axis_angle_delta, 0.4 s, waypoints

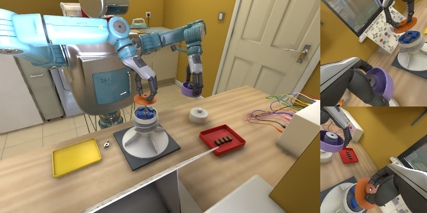R 501 -9 1040, -1 2 -100, 97 26 -1, 24, tips 15 26 124, 25 64 126, 7 65 125. L 504 225 1009, 0 -1 -100, -91 42 0, 85, tips 15 4 124, 21 -96 125, 4 -96 125. Base. Camera 932 -271 1328, -66 51 -56, 58 81 4

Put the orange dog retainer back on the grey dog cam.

right position: 0.0 0.0 -0.5; gripper: 1.0; thumb: 0.2 1.1 -0.2; index: -0.1 -0.5 -0.2; middle: 0.0 -0.3 -0.1
left position: 0.0 0.0 0.0; gripper: 7.0; thumb: 0.0 -1.3 0.2; index: -0.2 0.9 0.1; middle: 0.0 0.5 0.0
base: 0.0 0.0 0.0
